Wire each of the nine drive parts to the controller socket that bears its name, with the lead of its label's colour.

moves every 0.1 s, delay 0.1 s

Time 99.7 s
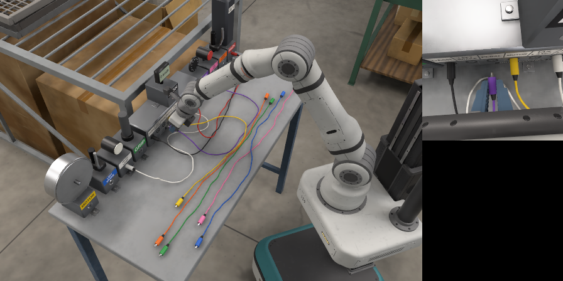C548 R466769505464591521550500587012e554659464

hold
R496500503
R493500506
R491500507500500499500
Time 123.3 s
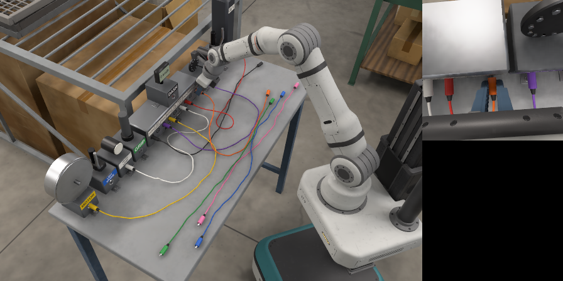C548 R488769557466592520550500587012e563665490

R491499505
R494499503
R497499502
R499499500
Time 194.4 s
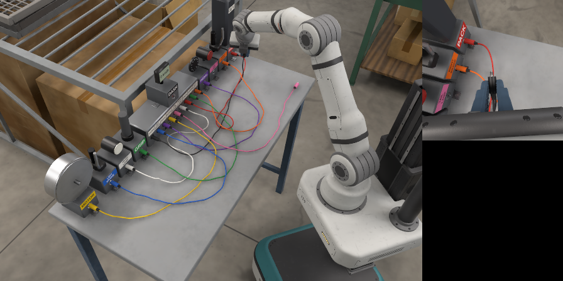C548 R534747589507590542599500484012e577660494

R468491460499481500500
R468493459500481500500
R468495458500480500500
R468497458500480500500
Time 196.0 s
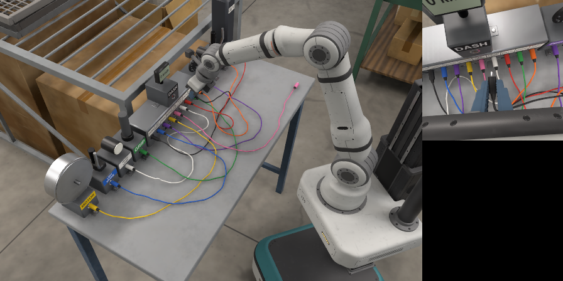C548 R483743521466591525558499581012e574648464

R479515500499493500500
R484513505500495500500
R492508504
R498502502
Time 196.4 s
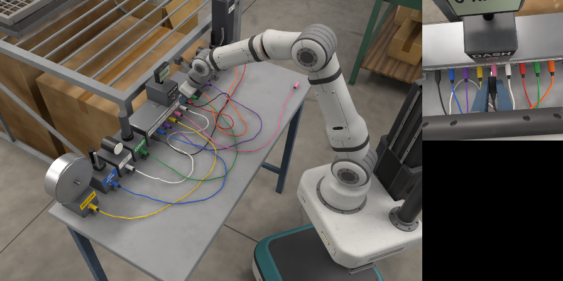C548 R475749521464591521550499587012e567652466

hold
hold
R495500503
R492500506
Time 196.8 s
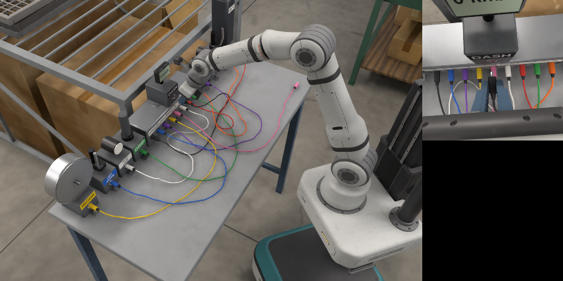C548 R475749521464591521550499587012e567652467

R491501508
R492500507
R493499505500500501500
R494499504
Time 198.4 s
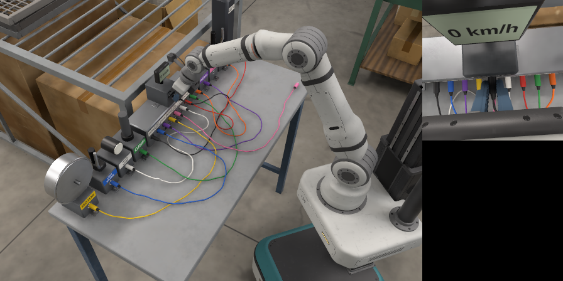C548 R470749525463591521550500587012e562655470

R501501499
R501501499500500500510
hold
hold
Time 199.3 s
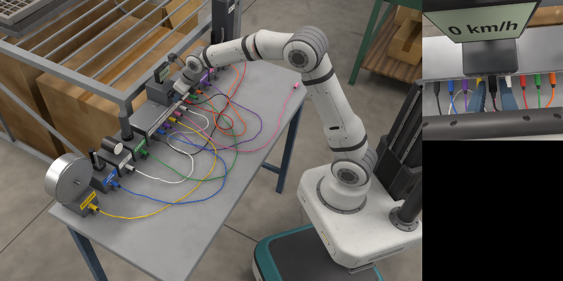C548 R470748525463591521550500586022e563655469

R535480504500511500500
R547491512500515500500
R552503519500518500500
R554510523499520499500
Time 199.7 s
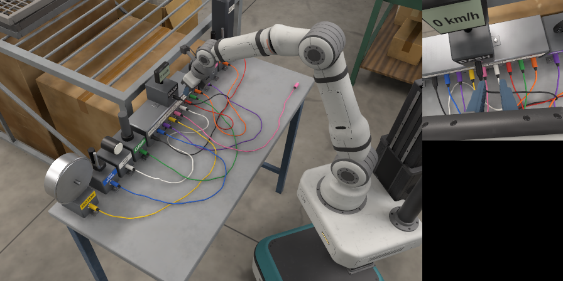C548 R483741526466590526562500578022e573649465

R555511524500520499500
R556511523500520500500
R555511523500519500500
R555511523500519499500
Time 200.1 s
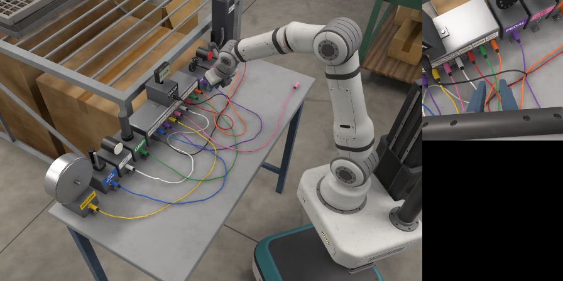C548 R505745536475591534581500558022e581646465

R555511524500520499500
R555511523500520500500
R555510524500520500500
R554510524500520499500
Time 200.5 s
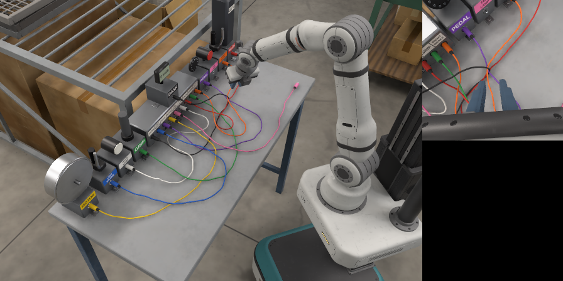C548 R528750545485591539594501534022e588644466

R554511524500520499500
R555511524500519499500
R555511525500519500500
R555510525500520500500
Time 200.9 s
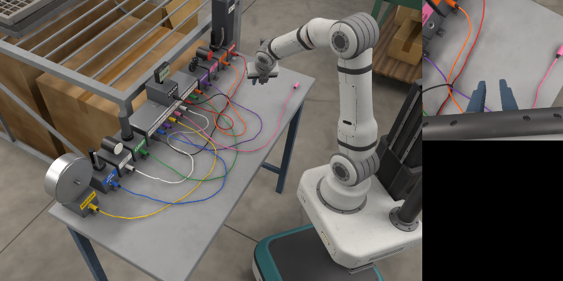C548 R550754555497591542600500507022e592644469

R554511525500520499500
R554511524500520499500
R553511524500519499500
R550514524500519499500
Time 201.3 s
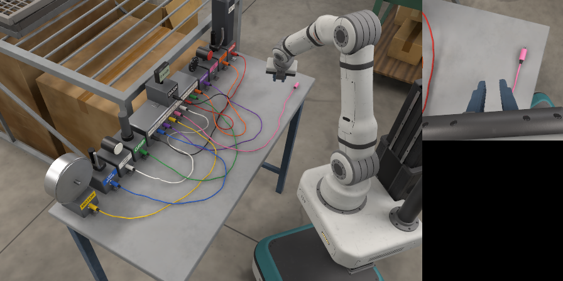C548 R572759565508591541598500479022e595646476

R543518523501517499500
R528520518501512500500
R514518512500507500500
R504511506
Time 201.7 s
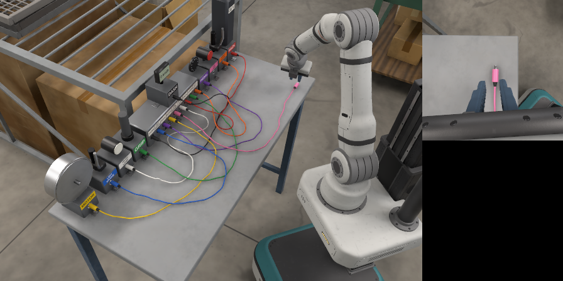C548 R589766574518591538590500457022e597650486

R501504502500501499500
hold
hold
R501506501500502500500
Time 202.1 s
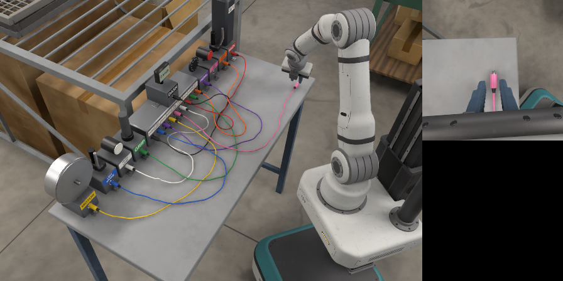C548 R590768575519591537589500455022e597651489

R503512503500504500500
R503515503500505500500
R502513502500504500500
R501511501
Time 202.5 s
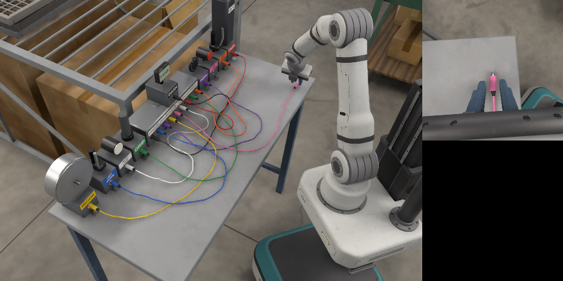C548 R591772576521591536587500451022e596653492

R501509501
R501508500
R500508500
hold
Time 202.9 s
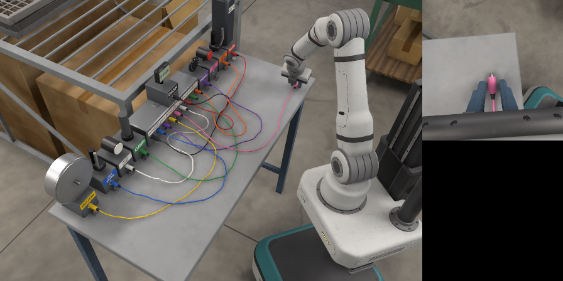C548 R592776576522591536586500449022e595655495

R500502500
R500501500500501501478
hold
R500501500500500500500
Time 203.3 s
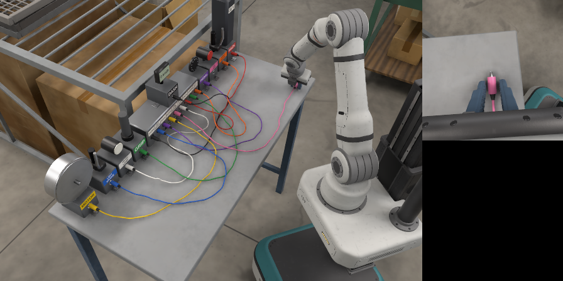C548 R592777576521591536586500449022e595656495

hold
hold
hold
hold
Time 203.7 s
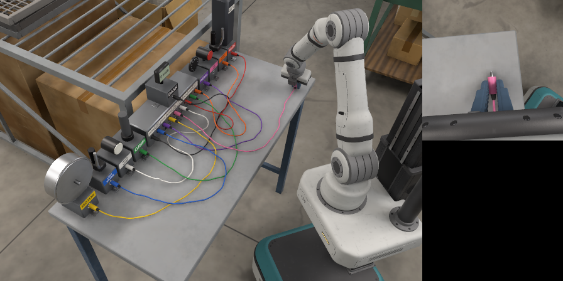C548 R592777576521591536586500449012e595656495

hold
R499492500500498500500
R498482501500495500500
R492473503500490500500
R485471506500485500500
R477476509500482500500
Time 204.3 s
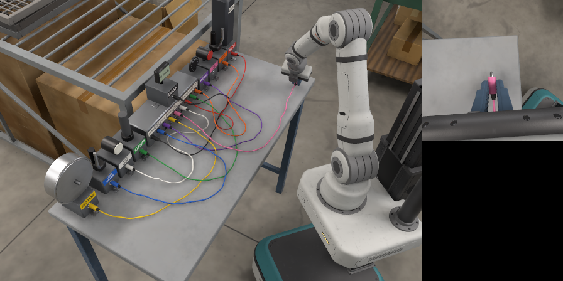C548 R591771577519591537589500455012e596653492

R472483511501481500500
R468489512501481500500
R466491513500481500500
R466492512500481500500
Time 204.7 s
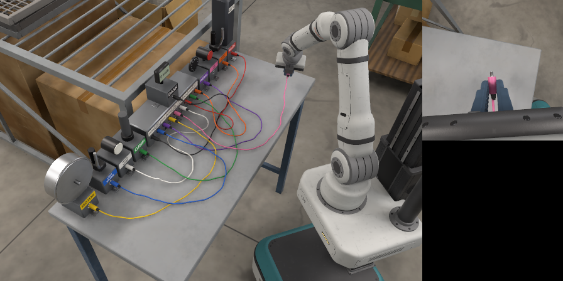C548 R580764581509591542598500480012e595652489

R466493512500481500500
R466493511500481500500
R466494510500481500500
R466496508500481500500
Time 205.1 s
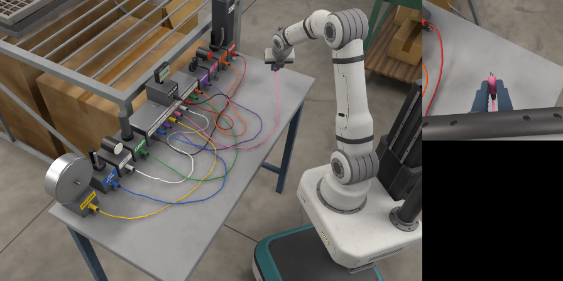C548 R566761586498591542600500506012e592653491

R466497506500481500500
R467498505500481501500
R466499503500481501500
R466500500500481500500
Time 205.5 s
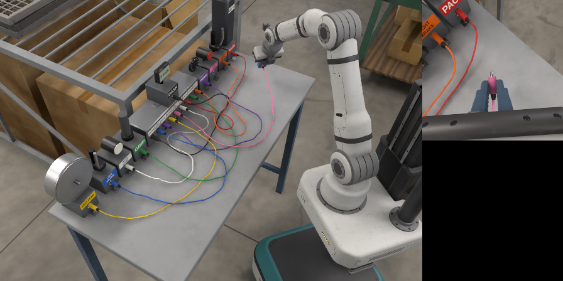C548 R552759588487591539595500532012e589656493

R466502497500481500500
R466505495501481500500
R467506493501481500500
R467508490500481500500
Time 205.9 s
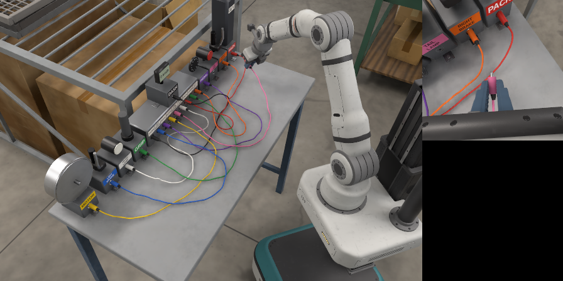C548 R538760588476591535583500556012e585658496

R466508489500481500500
R467510491500482500500
R468512494500484500500
R472514499500487501500
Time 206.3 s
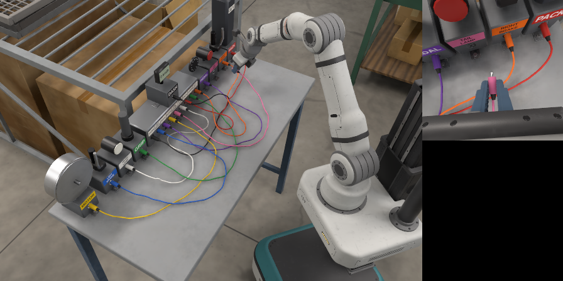C548 R524763584468591528565499576012e580662498

R476515502500489501500
R481514505500492500500
R486511506500495500500
R493507504
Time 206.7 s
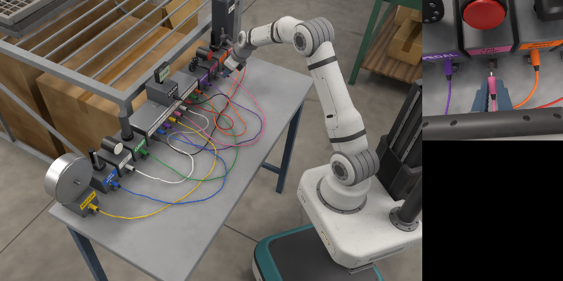C548 R514769584464591522552500586012e574668503

hold
hold
R500499500
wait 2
R496500503
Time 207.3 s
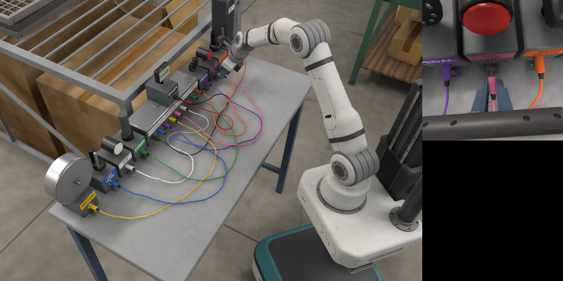C548 R512771585463591521550500586012e573670504

R492500507
R490500508
R492500506
R494499504
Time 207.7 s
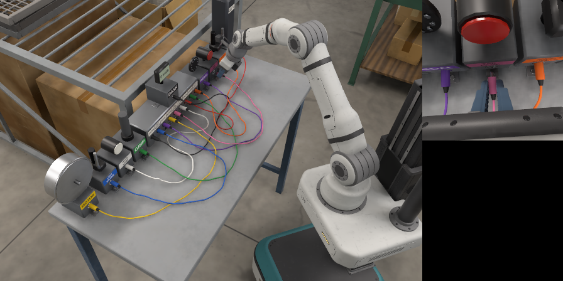C548 R510771587464591521550500586012e572672506

R494499503500499500500
R494500503
R493500504
R492500504
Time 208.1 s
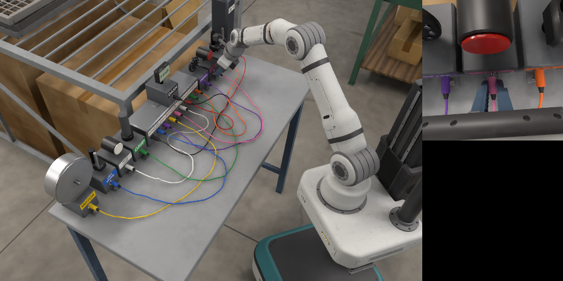C548 R508771589464591521550500587012e571674507

R491500505
R491500505
R491500505
R493500504
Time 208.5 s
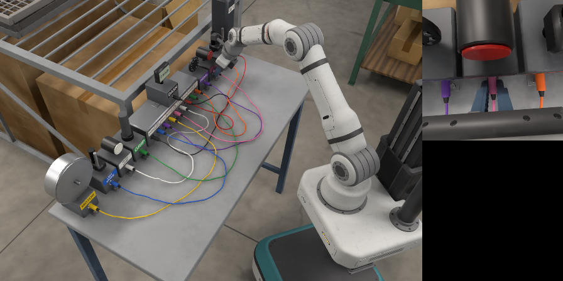C548 R507771589464591520550500587012e570675507

R496500502
R498500501
R500500500
hold
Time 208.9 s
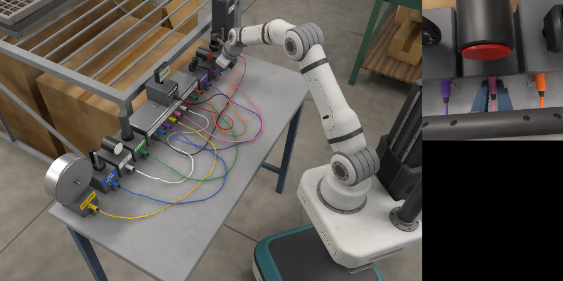C548 R507771589464591521550500587012e570675507

hold
R501500499
R502500499500500500510
hold
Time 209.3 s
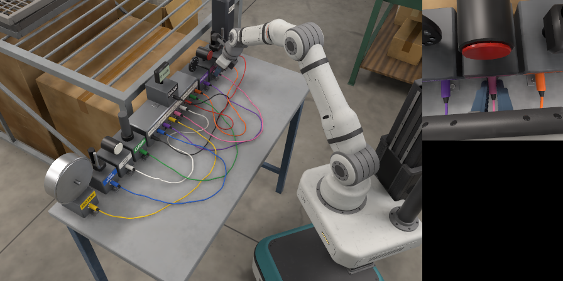C548 R507771589463591521550500587012e570674507

hold
hold
R500499500
R502493498
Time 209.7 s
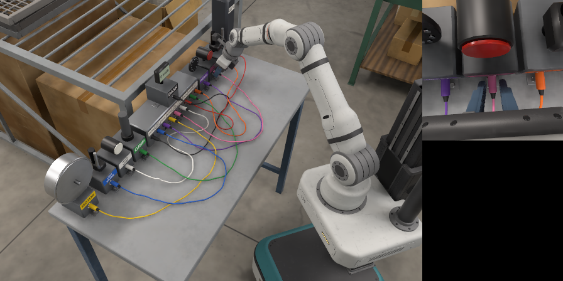C548 R507771589464591521550500587022e570674507

R506485496
R512476493
R518469490500500500540
R524466486500500500540
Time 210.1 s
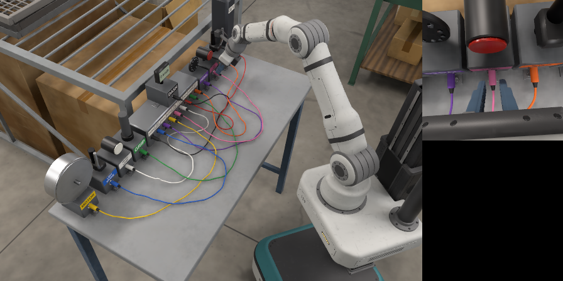C548 R510764587463591521550500587022e573670504

R528466484500500500540
R530468483500500500540
R530468483499500500540
R529470483499500500540
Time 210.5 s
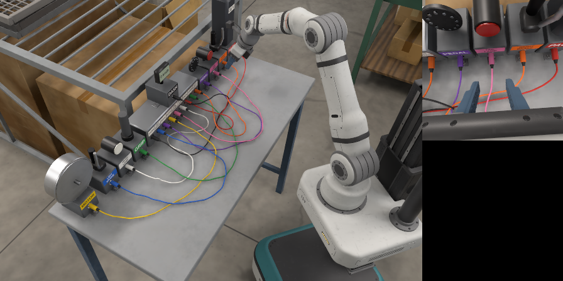C548 R522751580463590521550500587048e581659495

R527472485500500500540
R521478488500500499540
R514485492500500499539
R507493496
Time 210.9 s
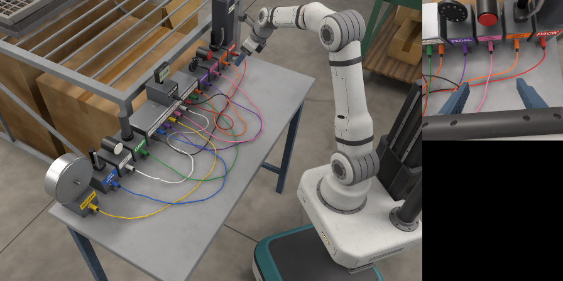C548 R532740575463591521550500587084e589652486

hold
hold
hold
hold
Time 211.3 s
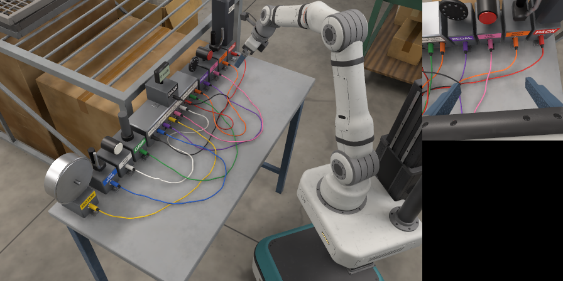C548 R533739574464591521550500587110e590650484

hold
hold
hold
hold
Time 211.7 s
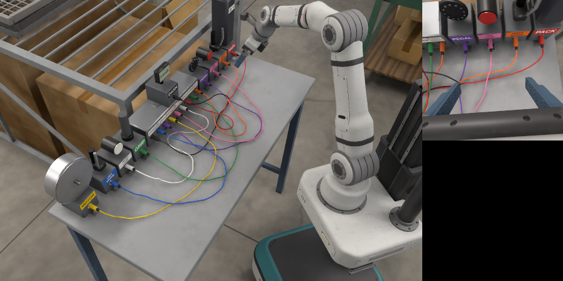C548 R533739574464591521550500587110e590651484

hold
hold
hold
hold
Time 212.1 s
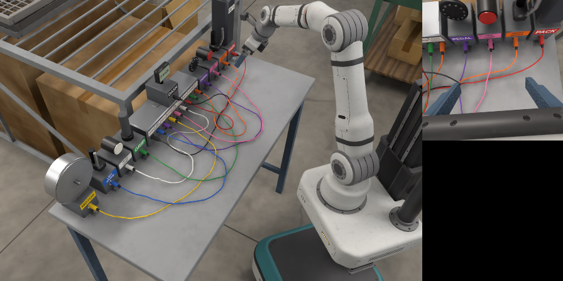C548 R533739574464591521550500587110e590651484

done
